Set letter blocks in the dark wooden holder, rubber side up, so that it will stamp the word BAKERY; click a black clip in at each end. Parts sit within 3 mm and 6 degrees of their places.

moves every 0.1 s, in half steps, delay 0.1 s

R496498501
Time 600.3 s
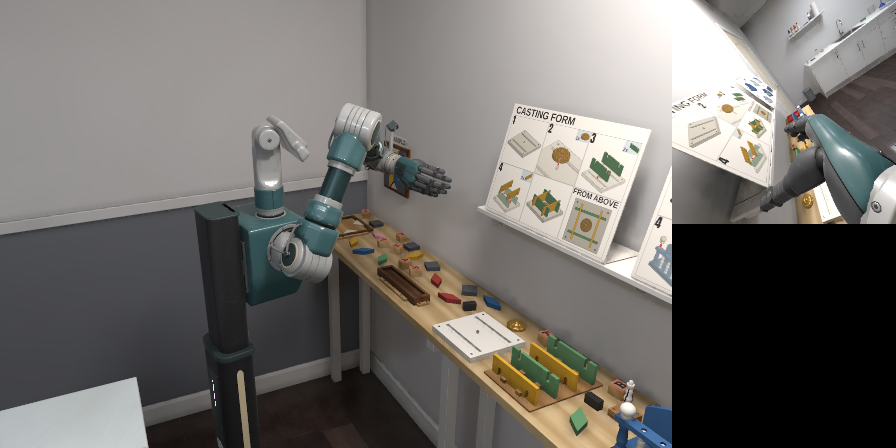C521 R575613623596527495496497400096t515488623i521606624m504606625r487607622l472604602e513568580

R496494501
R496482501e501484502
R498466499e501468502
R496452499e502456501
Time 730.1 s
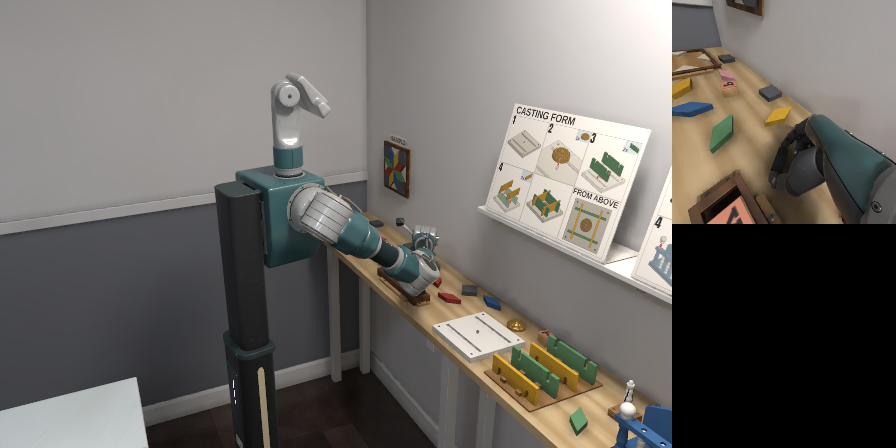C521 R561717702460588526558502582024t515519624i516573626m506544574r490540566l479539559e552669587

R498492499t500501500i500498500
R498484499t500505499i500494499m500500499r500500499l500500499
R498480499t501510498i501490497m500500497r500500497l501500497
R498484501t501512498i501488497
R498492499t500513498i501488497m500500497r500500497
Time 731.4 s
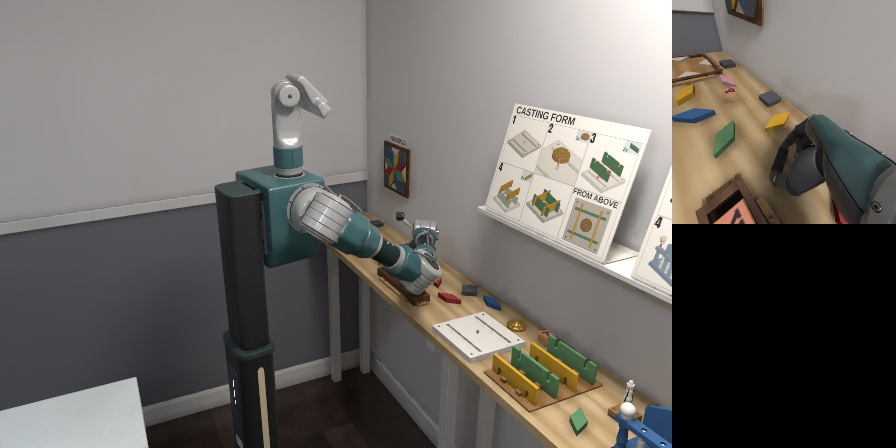C521 R561711702460588526558502581021t515520624i515570625m506544566r490541558l479540553e554667586

R437454479506534491500
R416480472509550488500
R408496472511556489500m500501499r499502499l500501499
R416504474509554488500
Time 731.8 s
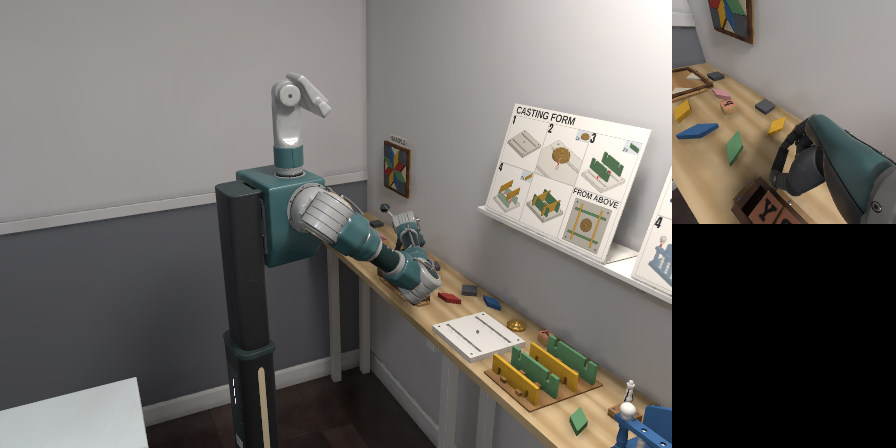C521 R551702698473588538575495566021t515520624i515570625m506544563r490541556l479541552e550674580

R442522478506540491500e438546500
R467534483503522495500
R488532491499510496500
R495520495
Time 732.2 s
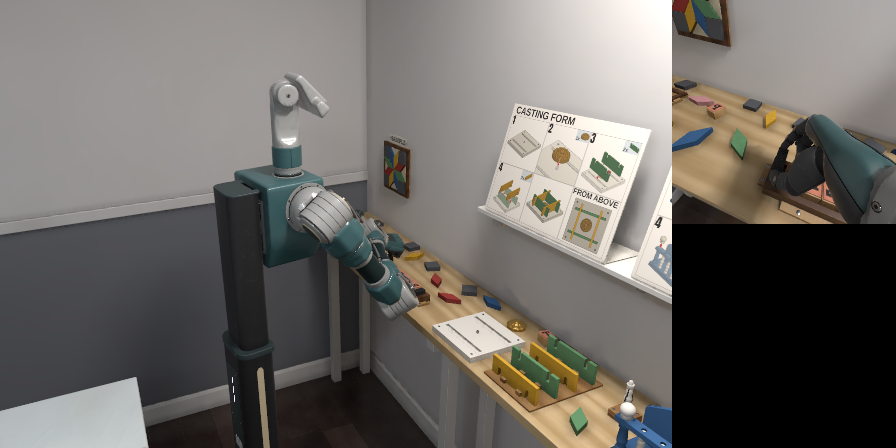C521 R539705694491587548590487541022t515520624i515570625m506545562r490543556l478541551e538684579

R497510497
hold
hold
hold
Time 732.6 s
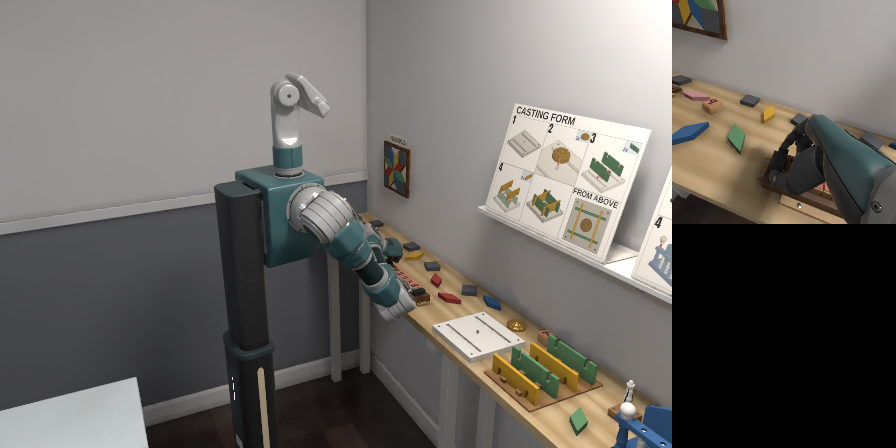C521 R539708693493588548591486540022t515520624i515570625m506545562r490543556l478541551e536685579

R500502500499498502500
R503502497
R503504495499498502500
R501504496
R499506498
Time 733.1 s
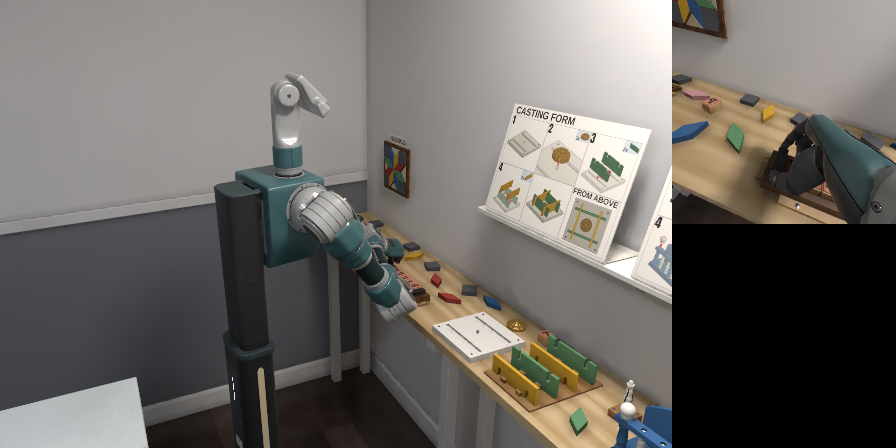C521 R540709692491588547590487541022t515520624i515570625m506545562r490543556l478541551e537685578

R498506499
R496506499
R492504498
R494504498497500503500
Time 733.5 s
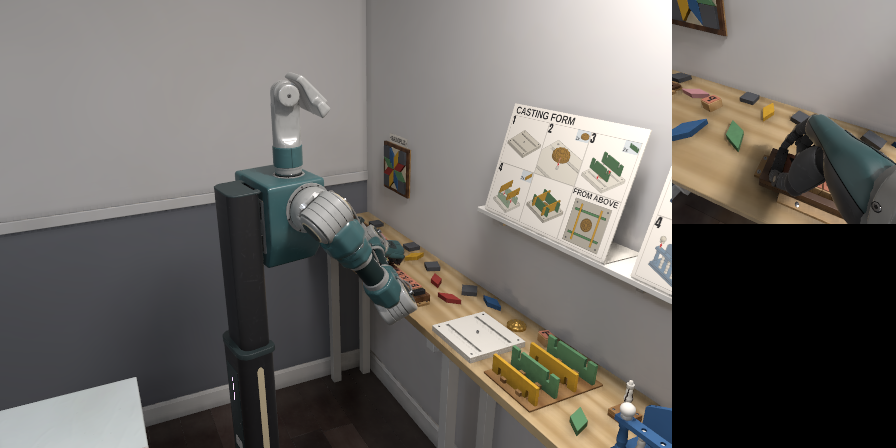C521 R540710692491588547590487541022t515520624i515570625m506545562r490543556l478541551e537685577

R499504502495500511500
R503506503494500515500
R503508503494500515500
R503508503494500513500
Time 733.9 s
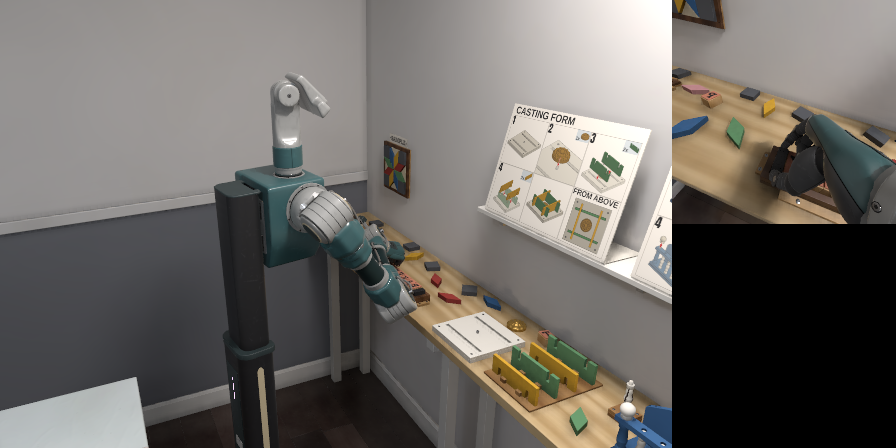C521 R540711692485588545591494542022t515521624i515571625m506545562r490543556l478541551e537685578

R501506504496500509500
R499504502
hold
hold
